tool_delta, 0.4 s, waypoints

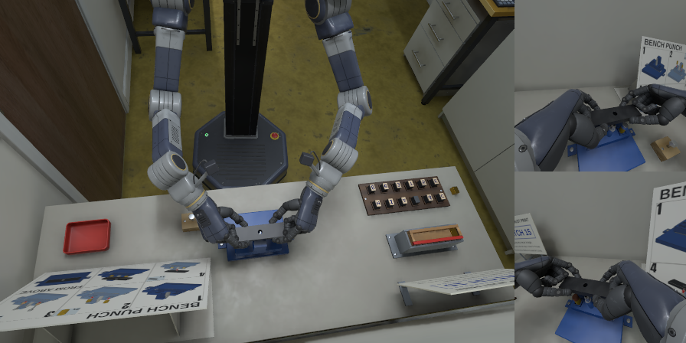R 27 780 253, 72 68 11, 15 0 -99, 10, tips 16 37 121, 14 81 124, 7 43 65, -10 40 59, -21 40 53. L 100 781 263, -72 68 -10, -14 0 99, 10, tips 16 -37 121, 14 -80 124, 6 -44 64, -10 -41 58, -21 -40 52. Base. Camera 900, 7 88 47, 100 -7 0

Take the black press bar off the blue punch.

R502499495499499500490t505537478i513436465m500501498r500501499l500501499 L502500495501500499491t506460474i514567461m500499498r499499499l500499499 B499500500
